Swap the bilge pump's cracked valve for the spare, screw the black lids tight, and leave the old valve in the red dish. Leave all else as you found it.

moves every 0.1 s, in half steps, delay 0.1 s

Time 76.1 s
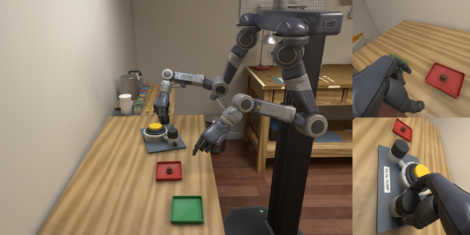C523 R482650615500600500450500414043t513516624i524575625m506574625r491540559l479540553e566617638 L522634500463588528561500579048t516496624i516411626m506457574r490460565l479461559e632617511

R505500497501616498500
R505500497500612500500
R505500497502608501500r499501499l500501499e547514455
R505500495502604501500e525508453
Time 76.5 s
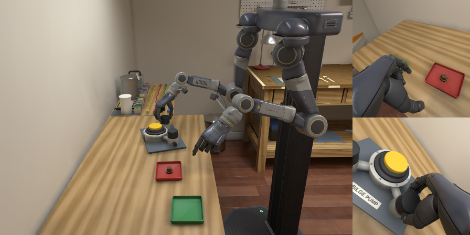C523 R482650616500600499402500481043t514517624i524575626m506574625r490541557l479540552e580622628 L522634500463588528561500579048t516496624i516411626m506457574r490460565l479461559e632617511

R505500495502602499500e502502461
R504500495502602499500i498487497r500501499l500501499
R504500495502604499500
R504500495502608499500
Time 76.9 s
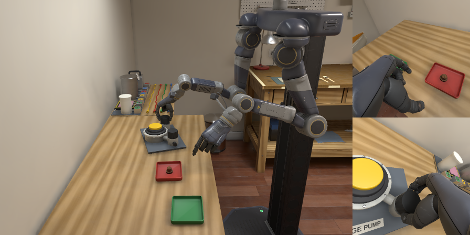C523 R482650616500600499417500556043t515517624i524576625m506574625r490542556l478542551e577621622 L522634500463588528561500579048t516496624i516411626m506457574r490460565l479461559e632617511

R502500494501612498500
R501500496501608498500
R501498496502590499500
R501498496502562499500
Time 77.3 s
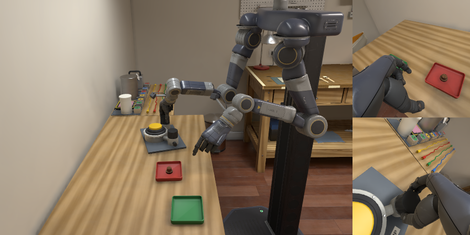C523 R482650616499600500480500598043t515517624i524575625m506574625r490542556l478542551e562615613 L522634500463588528561500579048t516496624i516411626m506457574r490460565l479461559e632617511

R501498496501530498500
hold
hold
hold
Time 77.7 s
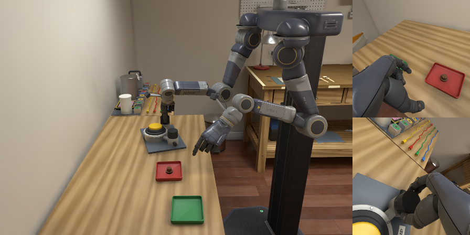C523 R482650616500600500493500600043t515517624i524575625m506574625r490542556l478542551e558613611 L522634500463588528561500579048t516496624i516411626m506457574r490460565l479461559e632617511

Rt502514498i499492499m500493499
Rt500502500i500499500m500499500
R501500496500496500500t500499500i500501500m500501500
R501500498500492500500t500498500i500502500m500502500
R501500498500474500500t500496500i500503500m500503500
R501500498500450500500t500494500i500505500m500506500r500499501l500499501
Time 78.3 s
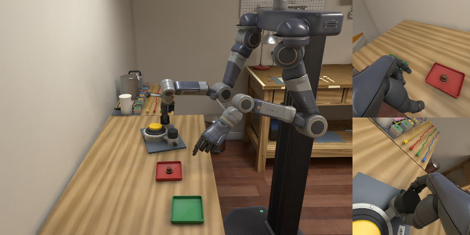C523 R482650615500600500488500599048t515515624i524579626m506577625r490542556l478542551e560614612 L522634500463588528561500579048t516496624i516411626m506457574r490460565l479461559e632617511

R502500501500422500500t500496500m500506500r500497503
R502500501500400500500i500502500r500499506l500499504
R504498501500392500500m500501500r500499505
R504498501500390500500t500501500l501499506
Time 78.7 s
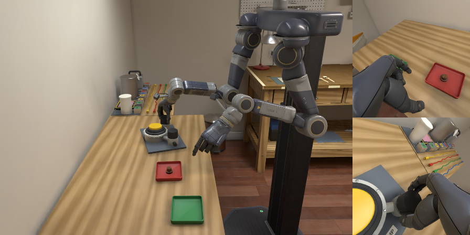C523 R482650615500600500432500573058t515510624i524583626m506583625r490540561l478540554e575621621 L522634500463588529561500579048t516496624i516411626m506457574r490460565l479461559e632617511

R501498502500392500500m500499500r500500502
R499498502499396502500r500500502l501499504e528504528
R500500500498396501500r500500502e504500538
R502500501498396501500r500500502e481496547
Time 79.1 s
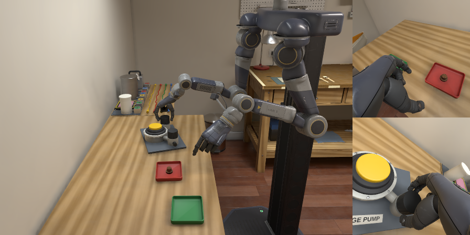C523 R482650615500600500400500501056t515511624i524583626m506583625r490540564l479539559e581622627 L522634500463588529561500579048t516496624i516411626m506457574r490460565l479461559e631617511

R501500502500396500500e461490554
R501500504500390500500r500500501
R501500502498384499500
R502498501498380499500
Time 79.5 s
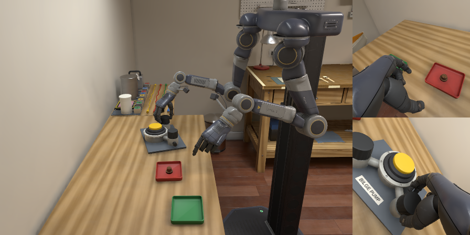C523 R482650615500600501423501436056t515511624i524583626m506583625r490540565l479539560e574620636 L522634500463588528561500579048t516496624i516411626m506457574r490460565l479461559e631617511

R501498502501380498500
R501498502501382498500
R504498501499382498500
R504498501498382499500
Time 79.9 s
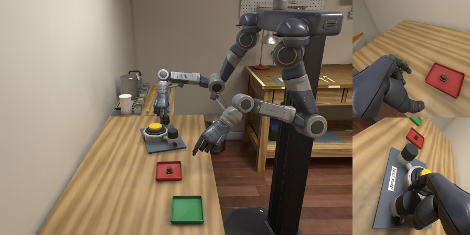C523 R482650615500600501513501401056t515511624i524583626m506583625r490540566l479539560e547605645 L522634500463588528561500579048t516496624i516411626m506457574r490460565l479461559e632617511

R502496501498390499500
R502496501500410500500
R502496501500438500500
R504498501500470500500
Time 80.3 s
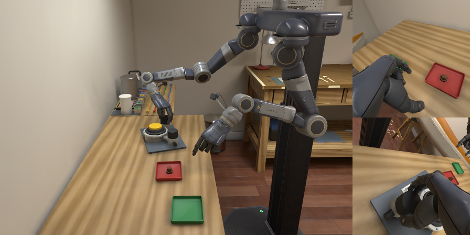C523 R482650615500600500577500436056t515511624i524583626m506583625r490540566l479539560e532590640 L522634500463588528561500579048t516496624i516411626m506457574r490460565l479461559e632617511

R504498501
hold
hold
Rt500505500i500495500m500495500
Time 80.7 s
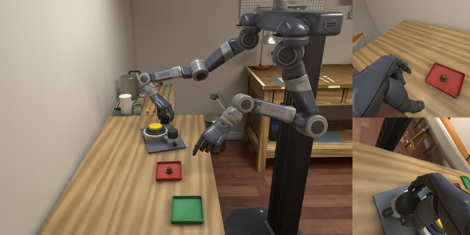C523 R482650615500600500582500442056t515511624i524583626m506583625r490540566l479539560e531590639 L522634500463588528561500579048t516496624i516411626m506457574r490460565l479461559e632617511

hold
R502498499500502500500t500505500i500495500m500495500
R502498499500504500500t500499500i500495500m500495500
R504500501500506500500t500499500i500495500m500495500
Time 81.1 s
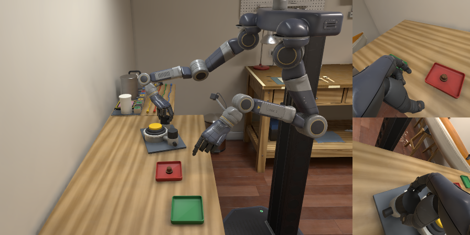C523 R482650615501600500581500441047t515515624i524577626m506577626r490540566l479539560e531590639 L522634500463588528561500579048t516496624i516411626m506457574r490460565l479461559e632617511

R504498501499510502500i500499500m500495500
R502498501499526502500t500505499i500498499m500498499
R502500501500548500500t501515498i499494499m500495498r500501498l500500498
R502500501500576500500t502523496i499489498m500491497r500500497e553548533
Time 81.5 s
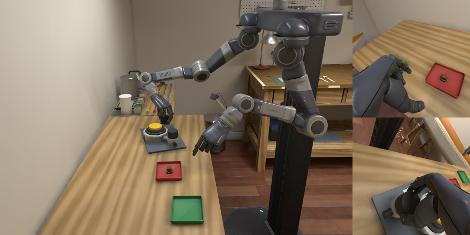C523 R482650615500600500571500430046t515514624i524575625m506575626r490540566l479539560e535595642 L522634500463588529561500579048t516496624i516411626m506457574r490460565l479461559e632617511

R502500501500600500500t502524496i499489498m500489497r500500497l501500497
R504498501500612500500i499487498m500488497r500500497
R504498501500616500500r500500497l501501497
R504500499500616500500t504523495r500500497
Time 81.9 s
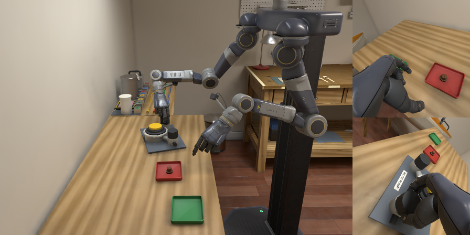C523 R482650615500600500503500400043t513516624i524575625m506575625r490540562l479539556e555610645 L522634500463588528561500579048t516496624i516411626m506457574r490460565l479461559e632617511

R504500499500616500500m499487496r500500497l500500498
R506500500501618498500r500501497l500500498
R507500498501616498500
R505500497502612501500
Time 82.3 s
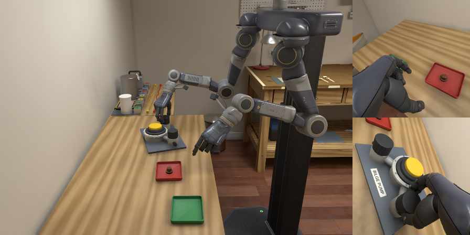C523 R482650616501600500425500434043t514517624i524575626m506575625r491541558l479540553e575620635 L522634500463588528561500579048t516496624i516411626m506457574r490460565l479461559e632617511

R505500495502608501500t505523495i498487497r499501499l500501499e547514450
R507500496502604501500e524508451
R507500496502602499500e501502459
R505500495501602498500i498486497r500501499l500501499
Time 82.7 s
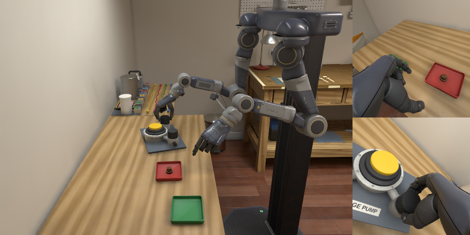C523 R482650616500600499400500510043t515517624i524576626m505575625r490541557l479541552e582622626 L522634500463588528561500579048t516496624i516411626m506457574r490460565l479461559e632617511

R504500495501604498500
R504500495502608499500
R504500495502612499500
R502500494503608497500
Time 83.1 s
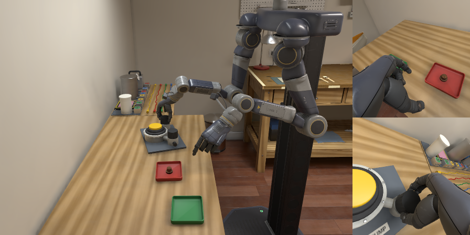C523 R482650616499600499438500578043t516517624i523576625m505574625r490542556l478542551e569619620 L522634500463588528561500579048t516496624i516411626m506457574r490460565l479461559e632617511

R502498494501590496500
R502498494501562498500
R504498495501530498500t501522495r500501499
hold
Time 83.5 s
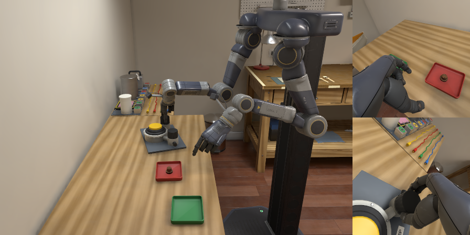C523 R482650616499600500492500600043t516517624i523575625m505574625r490542556l478542551e558614613 L522634500463588528561500579048t516496624i516411626m506457574r490460565l479461559e632617511

hold
Rt501519497i499488498m501490497
Rt500508499i500495499m500496499
R501498496501496498500t500499500i500501500m499500500
R502498494501490498500t500498500i500502500m499502500
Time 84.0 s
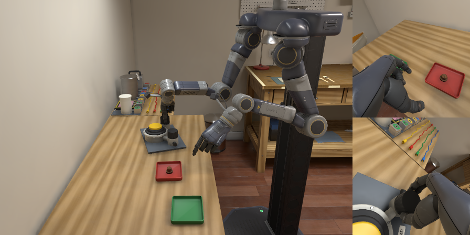C523 R482650616500600500493500600044t516516624i524576625m506575625r490543556l478542551e558613613 L522634500463588528561500579048t516496624i516411626m506457574r490460565l479461559e632617511

R503498497500472500500t500497500i500503500m500503500
R502500499500450500500t500496500i500503500m500503500
R501500498500422500500t500496500i500504500m501506500r500498504l500498502
R502500501500400500500m501506500r500499503l501497503
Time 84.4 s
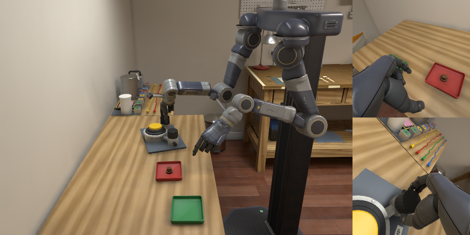C523 R482650615500600500465500594052t516513624i523581625m505579626r490543556l478542551e566618618 L522634500463588529561500579048t516496624i516411626m506457574r490460565l479461559e632617511

R504498501500392500500t499499500m501503500r500498507l501498505
R504498501498390499500m501500500r500500504
R501498502499392502500r500500503l500500503
R499498502499394502500r500500502e530504529
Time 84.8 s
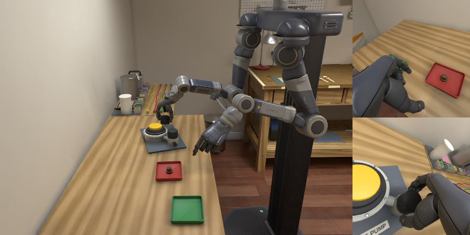C523 R482650615501600500408501539057t515511624i523583625m506583626r490541562l479539556e580622625 L522634500463588529561500579048t516496624i516411626m506457574r490460565l479461559e632617511

R500500500499396502500l500500502e504498540
R499500502499398502500r500500502e483494549
R501500502498396499500i500499500r500500502l500500502e460488557
R503500503499388498500
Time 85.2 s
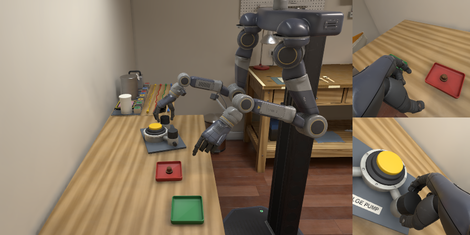C523 R482650615500600501407500463057t515511624i523583625m506583626r490541564l478539559e577621635 L522634500463588529561500579048t516496624i516411626m506457574r490460565l479461559e632617511

R503500503500384500500
R501500502498382499500
R501500502499380498500
R502498501501380498500
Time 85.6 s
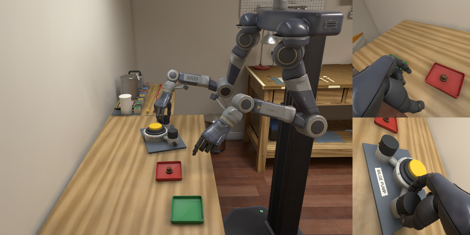C523 R482650615500600500469500405057t515511624i523582625m506583626r490541566l478539560e558612646 L522634500463588528561500579048t516496624i516411626m506457574r490460565l479461559e632617511

R502496501500382500500
R502496501498382499500
R502496499498390499500
R502496499500410500500
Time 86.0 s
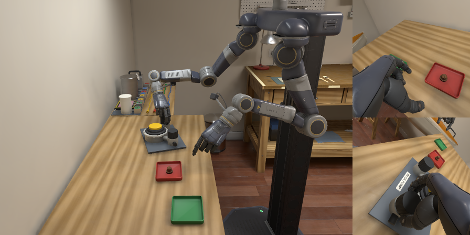C523 R482650615500600500555500416057t515511624i523582625m506583626r490541566l478539560e536595644 L522634500463588528561500579048t516496624i516411626m506457574r490460565l479461559e632617511

R504498501500438500500
R504498501500470500500
hold
hold
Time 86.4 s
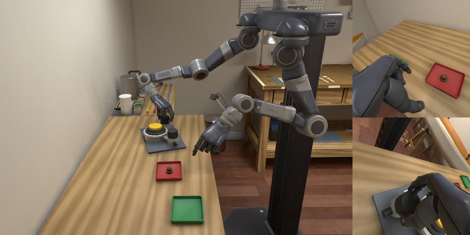C523 R482650615500600500582500443057t515511624i523582625m506583626r490541566l478539560e531589640 L522634500463588529561500579048t516496624i516411626m506457574r490460565l479461559e632617511

hold
hold
Rt500503500i500498500m500497500
Rt500505500i500495500m500495500
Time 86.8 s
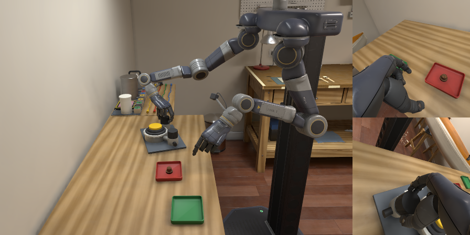C523 R482650615500600500582500443056t515511624i523582625m506582626r490541566l478539560e531589640 L522634500463588528561500579048t516496624i516411626m506457574r490460565l479461559e632617511

R504498501500502500500t500505500m500495500
R504498501500504500500t500505500i500495500m500494500
R502500501500506500500t500499500i500495500m500494500
R502500499500510500500i500495500m500494500
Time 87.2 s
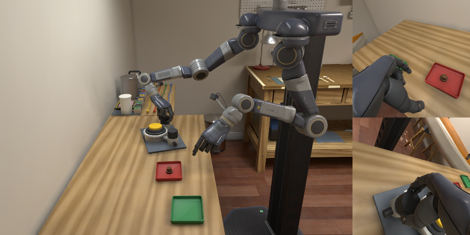C523 R482650615500600500580500440047t514514624i524576626m506575626r490541566l478539560e531589640 L522634500463588528561500579048t516496624i516411626m506457574r490460565l479461559e632617511

R504498499500526500500t501504500i500498500m500498499
R502498501499548502500t502515498i500496499m500495498r500500498l501501498e531530531
R501500502499576502500t502524496i499492498m499492497r500500497
R502500501500600500500t502525495i499490498m499490497l501500497
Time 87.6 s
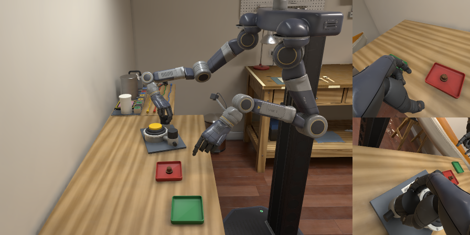C523 R482650615500600500554500416044t514515624i524574625m506574625r490541564l479540558e539597646 L522634500463588529561500579048t516496624i516411626m506457574r490460565l479461559e632617511

R504498501500612500500t503525495i499488498m500488497r500500497l501500497
R504498499500616500500
R504500499500618500500r500500497l500500498
R504500499500618500500t505525495r499500497l500500498
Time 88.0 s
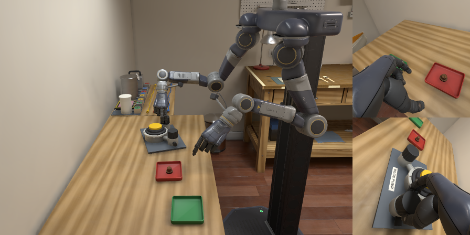C523 R482650615500600500471500404043t513516624i524574625m507574625r491541561l479540555e561613645 L522634500463588528561500579048t516496624i516411626m506457574r490460565l479461559e632617511

R504500499500616500500
R507500498500616500500m499488496r500501497l500501498
R505498497502612501500
R505498495502608499500e543514448
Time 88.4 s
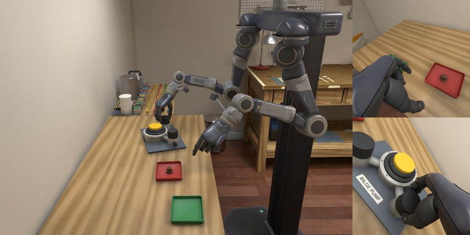C523 R482650616500600500408500460043t513517624i524575626m506575625r490541557l479540553e578621635 L522634500463588528561500579048t516496624i516411626m506457574r490460565l479461559e632617511

R505500495501604498500t506524495r499501499l500501499e522508448
R505500495502602501500e503502459
R505500495502602499500
R504500495502604499500
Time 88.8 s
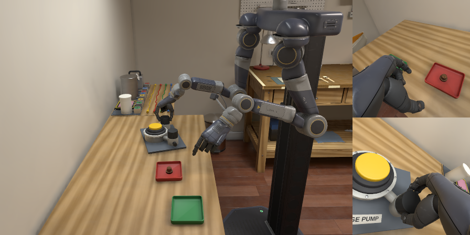C523 R482650616500600499407500537043t515517624i524575626m506575625r490542556l478541552e580622626 L522634500463588528561500579048t516496624i516411626m506457574r490460565l479461559e632617511

R504500495502608499500
R504500495502612499500
R502500494502608499500
R502498494502590499500
